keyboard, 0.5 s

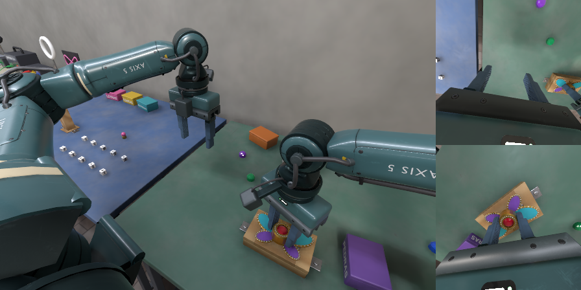R 127 378 240, 0 100 0, -57 0 82, 35. L -52 286 437, 1 100 0, 83 -1 -56, 70. Base. Camera 427, 0 58 82, 100 0 0

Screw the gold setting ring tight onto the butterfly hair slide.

R> e45 x35
